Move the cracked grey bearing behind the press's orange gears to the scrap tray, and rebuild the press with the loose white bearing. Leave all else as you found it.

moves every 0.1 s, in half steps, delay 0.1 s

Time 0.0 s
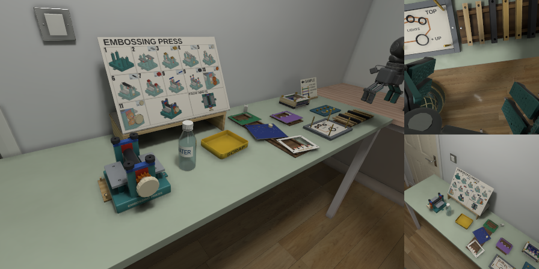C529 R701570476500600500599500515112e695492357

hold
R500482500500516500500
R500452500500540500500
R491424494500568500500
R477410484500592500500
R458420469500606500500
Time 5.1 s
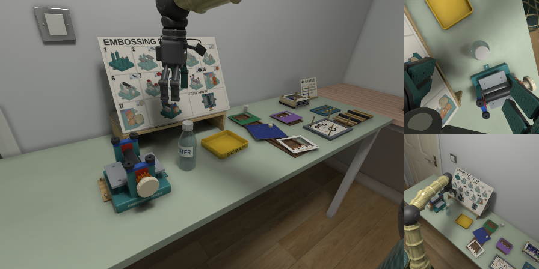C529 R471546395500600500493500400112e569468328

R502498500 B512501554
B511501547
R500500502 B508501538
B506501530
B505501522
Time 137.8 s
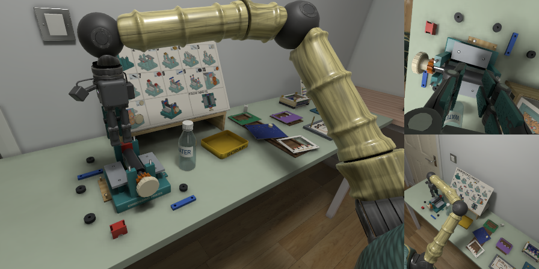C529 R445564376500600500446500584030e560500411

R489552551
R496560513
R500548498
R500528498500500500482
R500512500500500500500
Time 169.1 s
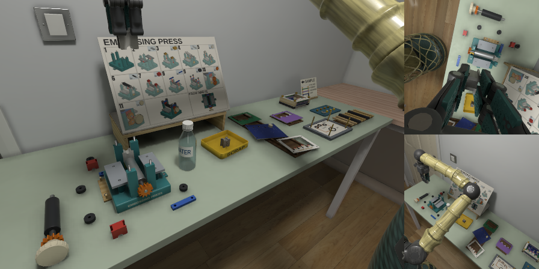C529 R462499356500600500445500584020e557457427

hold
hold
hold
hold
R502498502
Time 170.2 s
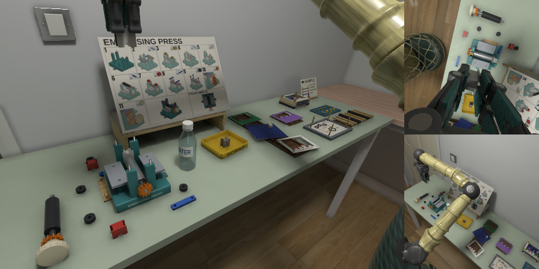C529 R462498356500600500445500584020e558457427

R500508500e498512500
R500518498e498522500
R500526498e498530500
R500534498e500534500
R500544500e500540500
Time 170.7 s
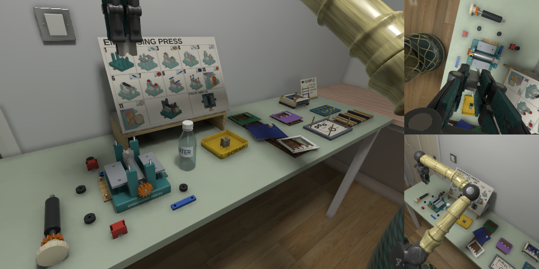C529 R462504356500600500445500584020e558463427

R500550500e500544502
R500548500e500544502
R500542500e500540500
R500538498e500538500
R502536498e500538498
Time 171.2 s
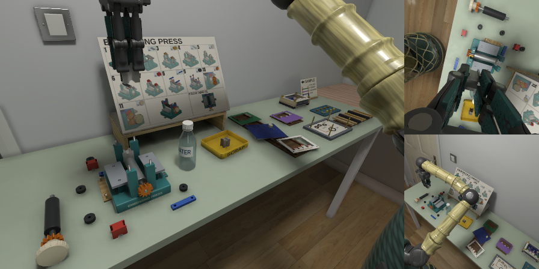C529 R462517356500600500445500584020e558475428

R500538498e500540498
R500540500e500542500
R500538500e500542500
R500540500e500542500
R500542498e500542500
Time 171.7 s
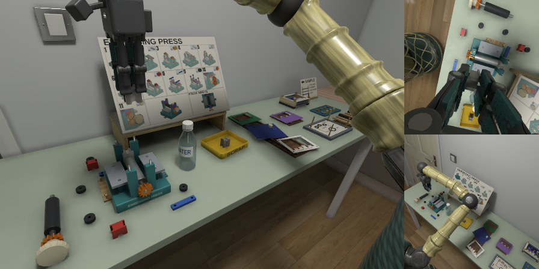C529 R462528357500600500445500584020e558486428

R500540498e500542500
R500542498e500542500
R500542500e500542500
R502542500e500542500
R502542500e500542500
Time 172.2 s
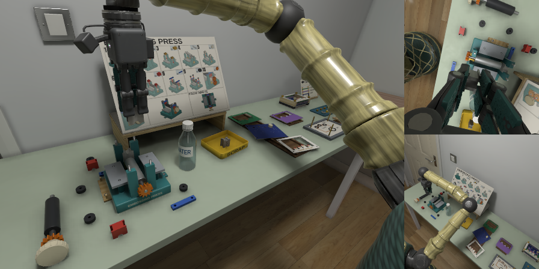C529 R462540356500600500445500584020e558497428

R500540498e500540500
R500538498e498540498
R500538498e500540500
R500540500e500540500
R500538500e500538500
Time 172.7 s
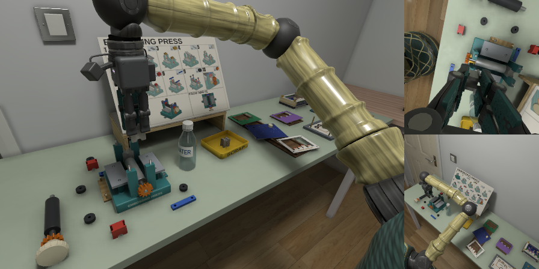C529 R462551356500600500445500584020e558509428

R500536500e500538500
R500536498e500538498
R500532498e500540498
R500524498e500534498
R500514500e500520498
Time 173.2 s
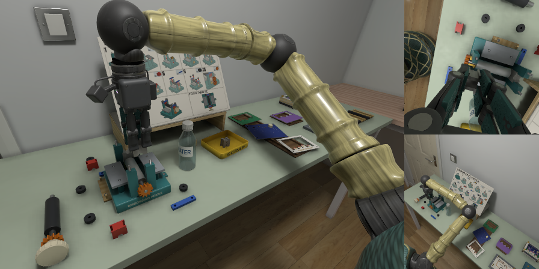C529 R462560356500600500445500584020e558519427

R502506498
R502502498
hold
hold
R496522503
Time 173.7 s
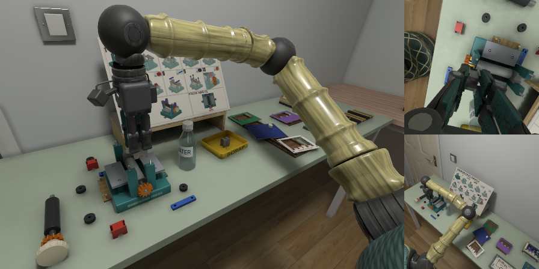C529 R462560356500600500445500584020e558520427

R494540503
R496544503
R498532502e495518509
R500516500e497514507
hold
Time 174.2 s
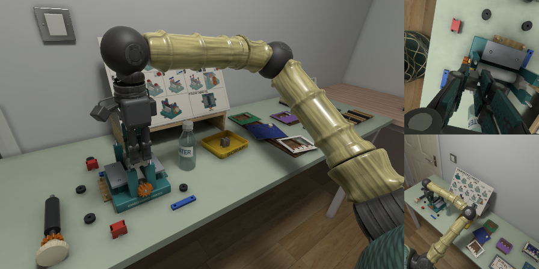C529 R461569357500600500445500584020e557523429

hold
hold
R500502500
R500504500500502498500
R502506498
R502508498500500500500
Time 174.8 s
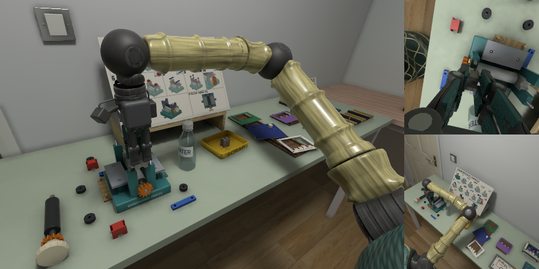C529 R462570357501600500446500584020e557523429

R500510498
R500510500
R500512500
R500512500
R500512500
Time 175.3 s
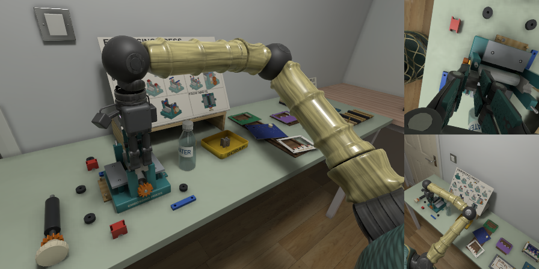C529 R461573357500600500446500584020e557524430

R500512500
R500512500
R500510500
R500510500
R500512500
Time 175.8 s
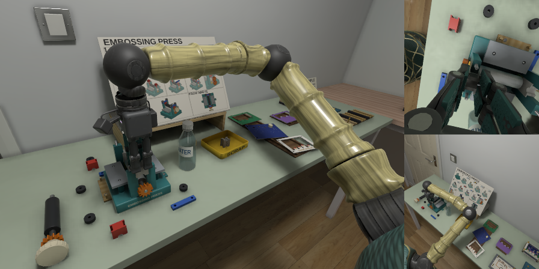C529 R461576357500600500446500584020e557525430

R500512500
R500512500
R500512500
R500512500
R500512500e497510505
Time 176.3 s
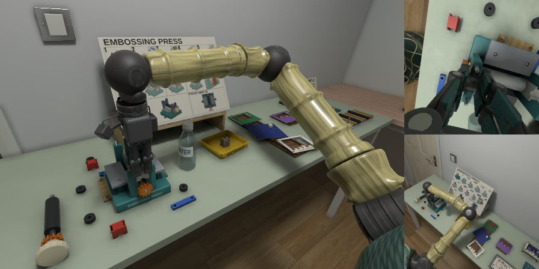C529 R461579357500600500445500584020e556526430

R500512500
R500512500
R500512500
R500512500
R500512500
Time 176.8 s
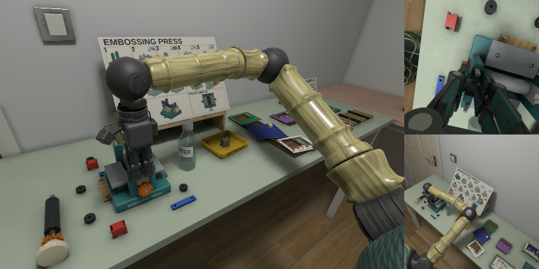C529 R461582357500600500446500584020e556528431

R500510500
R500510500
R500512500
R500512500
R500510500
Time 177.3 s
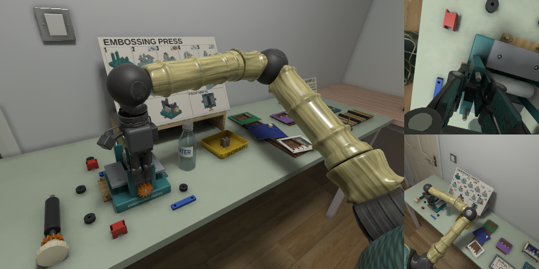C529 R461586357500600500446500584020e556529432

hold
hold
hold
R500500500500500500500
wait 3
R500500500500500500510
hold
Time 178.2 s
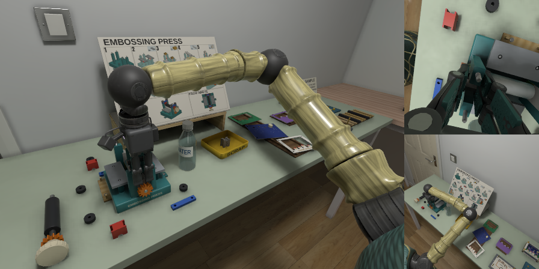C529 R462586357500600500446500584021e556529432

hold
hold
R500494498
R500474498
R500450498
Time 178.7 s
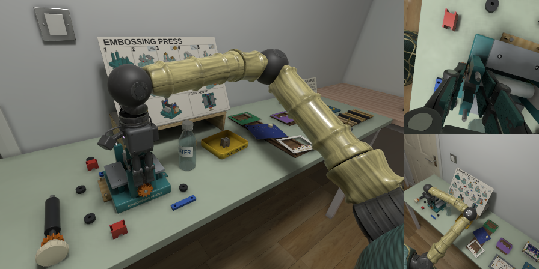C529 R461584357500600500446500584030e556528431

R502426498502506500500e506472487
R495418497502516498500e501468482
R469430485502538498500e479458461
R438448472502560498516e453452443
R412472461501568496500e433458429
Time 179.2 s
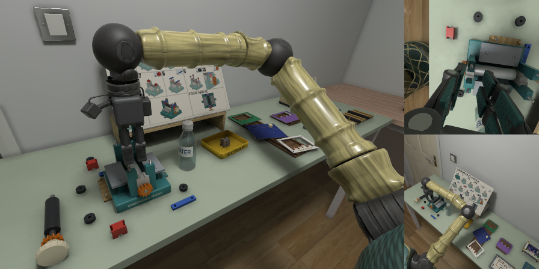C529 R455565354501600500471500596033e552517423

R401492455499564496500e421468423
R394502454502564498500e417478419
R394504454502564500500e421484419
R396506451500562500500e420490415
R399514455500562500500e424500416
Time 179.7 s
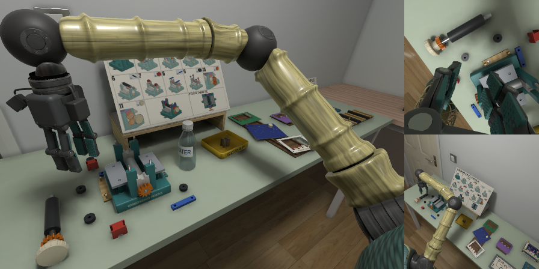C529 R427564342505600499530500595046e530512400

R410540461500572498500e434508428
R432568469498580498500e449514450
R463592484498572500500e473518483
R489604496498556500500e489522508
R500598502498532502500e493524518
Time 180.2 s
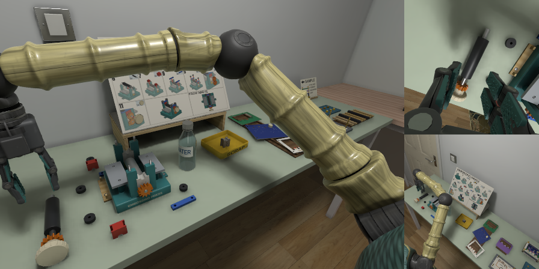C529 R412583335505600494582499558046e518516389

R500578502e493522516
R502544500500500500500e494516509
R502514500
hold
hold
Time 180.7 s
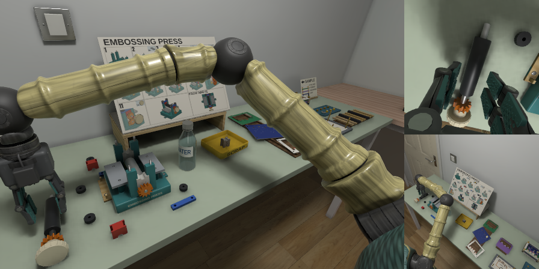C529 R412594335504600494584500554046e516519391

R502520498500500500497
R501538496
R501542496
R502532498
R500516500500500502500
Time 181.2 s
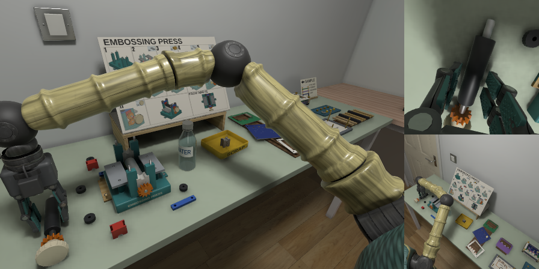C529 R412602335504600494584499554043e515521391

R500504500
hold
R500498500500500500477
R500498500
hold
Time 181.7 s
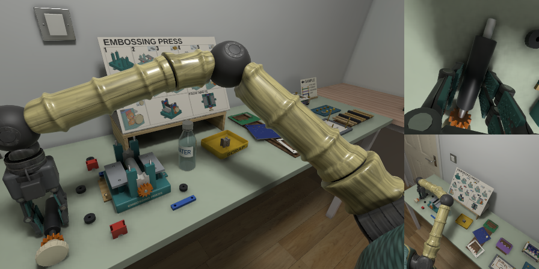C529 R412602335504600494584500554029e515521392

hold
hold
hold
R500472498e504496501
R500442498e509484496
R502412500e514470489
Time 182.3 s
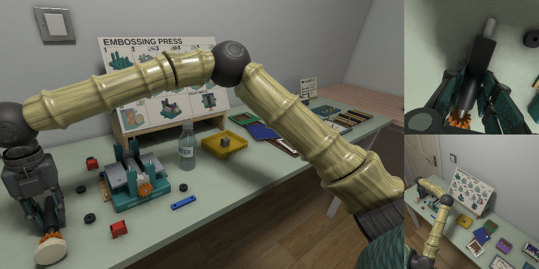C529 R412596335504600494584500554029e516519391

R502396500502500502500e518462485
R502392502e520460484
R509394505502500502500e522462488
R528404519e537462504
R547420538502500502500e553464525
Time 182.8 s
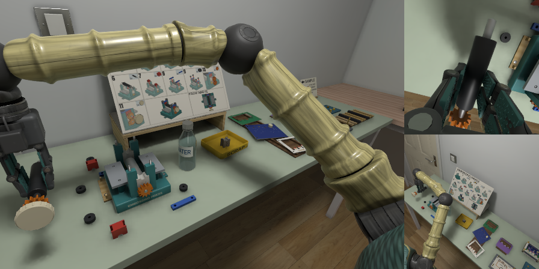C529 R415569337502600496584500554029e523509389

R569446555502500502500e570470549
R580472563e578478563
R587490568502500500500e583488569
R587496568504500499500e583494569
R587498568e585500566
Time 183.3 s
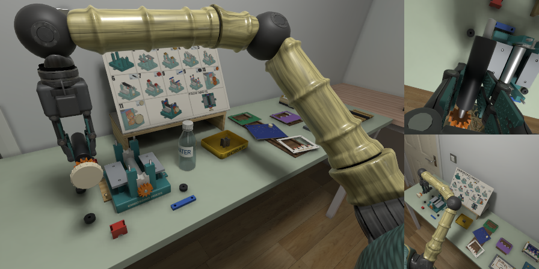C529 R436562354500600498584500554029e545504406

R585500566502500500500e584504562
R578514561e578512559
R566532551502500500500e564518552
R538552530e535520534
R514564510e505520519
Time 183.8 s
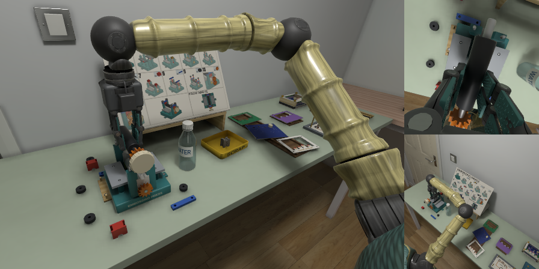C529 R455568368499600500584501555029e563507420

R500562498e492518512
R498548498e491514508
R502524500e497508505
hold
hold
